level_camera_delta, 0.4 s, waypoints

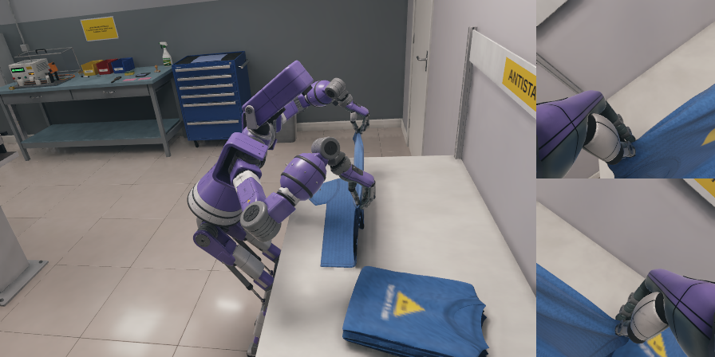R 221 688 1092, 0 100 -1, 98 0 -19, 0, tips 16 36 125, 21 51 126, 6 50 125, -13 47 121. L 336 689 1690, 0 100 0, -98 0 19, 0, tips 15 -37 125, 21 -51 126, 5 -51 126, -12 -47 122. Base. Camera 939, -5 46 89, 99 11 0

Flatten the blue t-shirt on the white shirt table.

R490490501500500500500t506545473i496473485m498488492r500500500 L490490502500499500500t507456474i497527485m500515491r500500500 B500500500
